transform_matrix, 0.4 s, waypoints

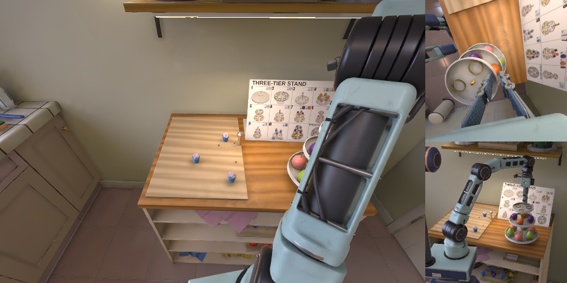R 441 -375 270, 0 1 -100, 99 -17 0, 20. Base. Camera 2 122 620, 73 -11 -67, -15 -99 0
matrix: 0.169 0.986 0.001 0.441 0.985 -0.169 0.014 -0.375 0.014 -0.001 -1.000 0.270; gripper: 0.020
base: 0.000 0.000 0.000

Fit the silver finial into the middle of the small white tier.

matrix: 0.170 0.985 -0.017 0.441 0.985 -0.170 0.016 -0.375 0.013 -0.019 -1.000 0.274
base: 0.001 0.000 0.000
